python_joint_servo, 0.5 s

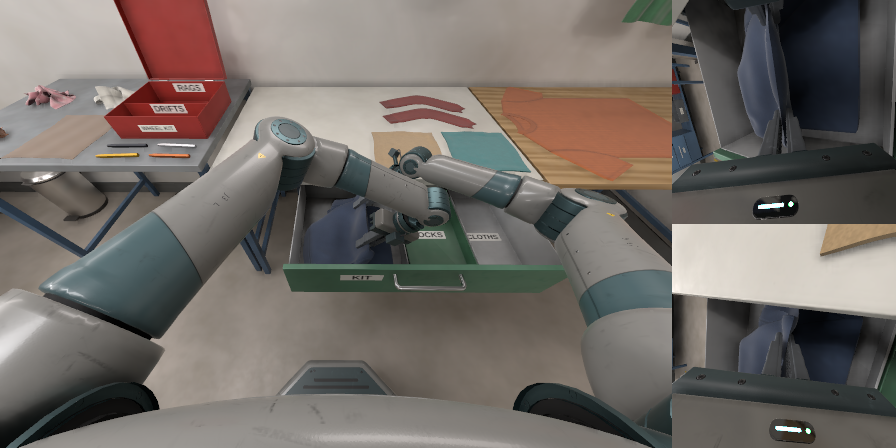R joints 67 36 -81 90 84 -54 52, 683 -80 107, 17 52 -84, 1 -85 -53, 8. L joints 87 -16 -115 80 85 -99 95, 520 -80 107, 16 53 -84, 1 -85 -53, 8. Torso joints 602. Base. Head 0 51. Camera 132 -2 702, 62 0 -79, 0 -100 0
right.servo_j([1.176, 0.622, -1.411, 1.571, 1.458, -0.950, 0.900])
right.gripper.move(0.008)
left.servo_j([1.515, -0.273, -2.003, 1.392, 1.479, -1.722, 1.651])
left.gripper.move(0.008)
torso.move(0.602)
base.move(0.000, 0.000, 0.000)
head.move(0.001, 0.898)

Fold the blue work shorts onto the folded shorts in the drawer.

right.servo_j([1.136, 0.660, -1.400, 1.515, 1.508, -0.925, 0.780])
right.gripper.move(0.004)
left.servo_j([1.434, -0.360, -2.001, 1.210, 1.427, -1.733, 1.577])
left.gripper.move(0.006)
torso.move(0.605)
